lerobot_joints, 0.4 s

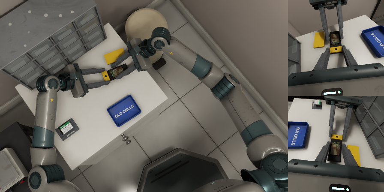R joints 48 15 -35 83 -106 82 -44, 693 25 26, 7 74 -66, 100 -9 0, 45. L joints 61 31 -57 71 -74 75 -67, 699 83 18, -7 -76 -64, -100 9 0, 47. Torso joints 559. Base. Camera 308 101 1269, 18 -10 -98, -47 -88 0
{"right_j1.pos": 48.3, "right_j2.pos": 14.7, "right_j3.pos": -34.5, "right_j4.pos": 83.2, "right_j5.pos": -106.2, "right_j6.pos": 81.6, "right_j7.pos": -44.2, "right_grip.pos": 35, "left_j1.pos": 60.8, "left_j2.pos": 30.5, "left_j3.pos": -57.0, "left_j4.pos": 71.5, "left_j5.pos": -73.8, "left_j6.pos": 74.7, "left_j7.pos": -67.1, "left_grip.pos": 37, "t1.pos": 558.8, "forward.pos": 0.0, "left.pos": 0.0, "turn_left.pos": 0.0}

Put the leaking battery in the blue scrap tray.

{"right_j1.pos": 48.6, "right_j2.pos": 14.7, "right_j3.pos": -34.5, "right_j4.pos": 83.5, "right_j5.pos": -106.1, "right_j6.pos": 81.9, "right_j7.pos": -43.6, "right_grip.pos": 22, "left_j1.pos": 60.8, "left_j2.pos": 30.5, "left_j3.pos": -56.9, "left_j4.pos": 71.5, "left_j5.pos": -73.8, "left_j6.pos": 74.7, "left_j7.pos": -67.2, "left_grip.pos": 30, "t1.pos": 558.9, "forward.pos": 0.0, "left.pos": -0.1, "turn_left.pos": 0.0}
